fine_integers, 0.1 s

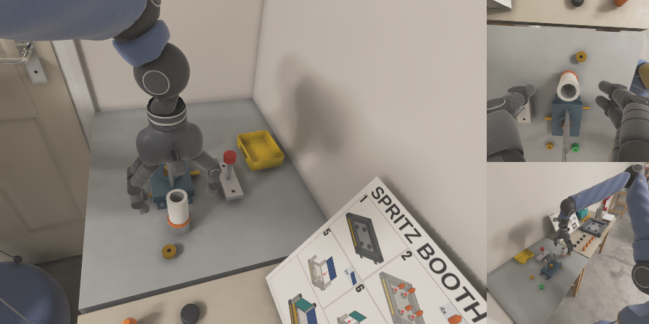R 444 -633 117, 0 -1 -100, -76 65 -1, 114, tips 0 -72 177, 15 65 178, -15 64 178. Base. Camera 168 -924 578, 65 35 -68, 54 -84 8
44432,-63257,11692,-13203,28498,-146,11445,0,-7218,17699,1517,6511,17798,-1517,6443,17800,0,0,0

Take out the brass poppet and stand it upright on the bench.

44636,-63060,13553,-13221,28533,-49,9783,0,-6466,17701,1517,5311,17800,-1517,5242,17802,-7,8,0
